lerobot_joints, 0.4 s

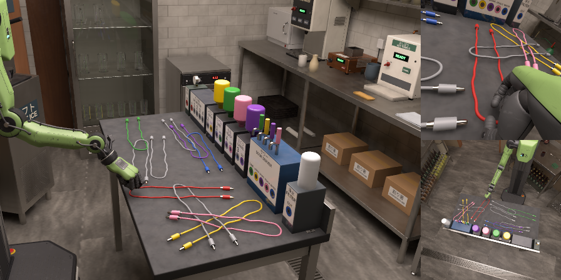R joints 8 14 71 -42 42, 531 -301 16, 12 16 -98, 82 -58 0, 7, tips 17 31 106, 18 63 107, 6 44 74, -10 40 66. Torso joints 915. Base. Camera 482 -1652 845, 23 88 -42, 97 -23 4
{"j1.pos": 7.7, "j2.pos": 14.4, "j3.pos": 70.7, "j4.pos": -42.4, "j5.pos": 41.9, "grip.pos": 7, "thumb_x.pos": 17.3, "thumb_y.pos": 31.0, "thumb_z.pos": 106.4, "index_x.pos": 18.0, "index_y.pos": 62.6, "index_z.pos": 107.3, "middle_x.pos": 6.2, "middle_y.pos": 43.6, "middle_z.pos": 74.1, "ring_x.pos": -9.9, "ring_y.pos": 40.3, "ring_z.pos": 66.0, "t1.pos": 914.8, "forward.pos": 0.0, "left.pos": 0.0, "turn_left.pos": 0.0}

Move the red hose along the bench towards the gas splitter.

{"j1.pos": 9.7, "j2.pos": 13.4, "j3.pos": 63.7, "j4.pos": -37.5, "j5.pos": 41.1, "grip.pos": 8, "thumb_x.pos": 17.1, "thumb_y.pos": 30.8, "thumb_z.pos": 106.4, "index_x.pos": 17.9, "index_y.pos": 62.7, "index_z.pos": 107.4, "middle_x.pos": 6.1, "middle_y.pos": 43.6, "middle_z.pos": 74.2, "ring_x.pos": -9.9, "ring_y.pos": 40.4, "ring_z.pos": 66.5, "t1.pos": 914.8, "forward.pos": -0.2, "left.pos": 0.0, "turn_left.pos": 0.0}
